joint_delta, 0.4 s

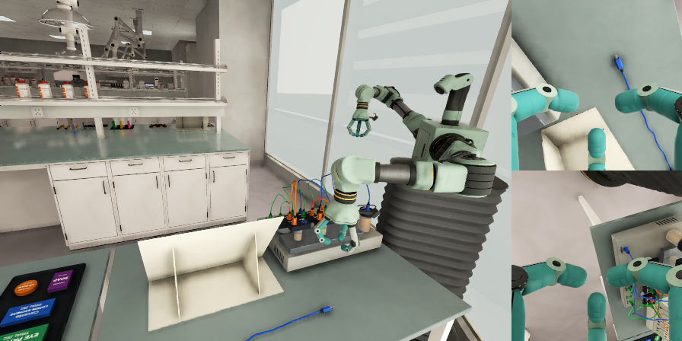R joints 135 48 -110 120 -79 90 129, 375 -165 400, 0 25 -97, 0 97 25, 22, tips 0 -19 132, 17 10 133, -16 10 132. L joints 113 81 -117 79 -119 105 99, 401 619 209, -1 0 -100, -71 70 0, 38, tips 0 27 132, 24 -13 133, -24 -14 133. Torso joints 417. Base. Camera 415 1308 658, 33 -88 -33, -93 -36 4

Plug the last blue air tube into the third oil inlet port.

R499500500501500499500501t500500500i500500500m500500500 L330456460359685253490500t500500500i500500500m500500500 B500500500
